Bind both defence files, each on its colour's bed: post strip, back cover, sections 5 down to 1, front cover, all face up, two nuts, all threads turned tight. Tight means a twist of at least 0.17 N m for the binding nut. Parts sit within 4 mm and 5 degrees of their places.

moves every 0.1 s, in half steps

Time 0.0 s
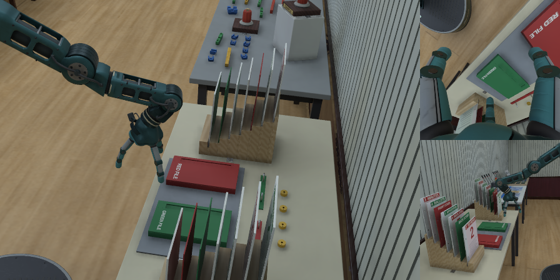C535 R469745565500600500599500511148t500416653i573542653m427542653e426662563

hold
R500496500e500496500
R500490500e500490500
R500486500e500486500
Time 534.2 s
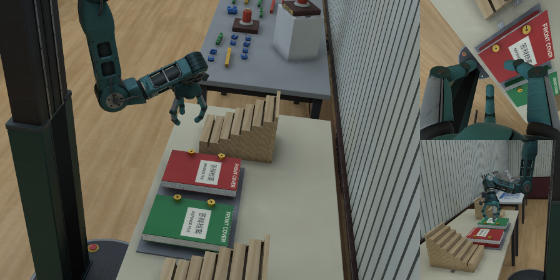C535 R496737622500600500534500406060t500462652i533519652m467519652e442694582

hold
hold
hold
hold
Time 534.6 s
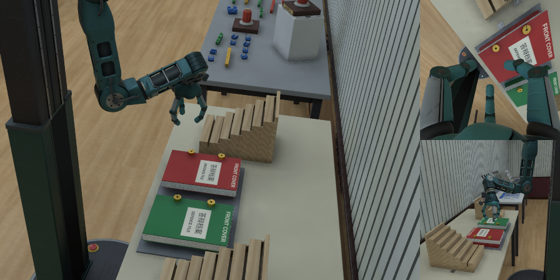C535 R496737622500600500534500406060t500462652i533519652m467519652e442694582

done
